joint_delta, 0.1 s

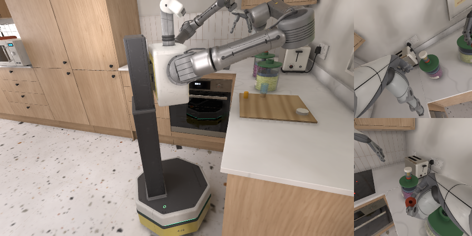R joints 101 52 -66 100 -92 57 -100, 572 72 1144, -10 56 -82, 98 17 0, 15, tips 15 28 133, 16 70 135, 7 48 68, -11 46 60. L joints 84 78 -40 106 94 -88 31, 624 319 1204, 0 0 -100, -94 34 0, 104, tips 9 10 133, 25 -112 135, 6 -113 135, -11 -113 131. Torso joints 614. Base. Camera -111 -980 1311, 16 87 -47, 97 -21 -6

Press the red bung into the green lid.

R501500500500500501501485t497517495i502484495m500500500r499500500 L499501501501500501500500 B515502457
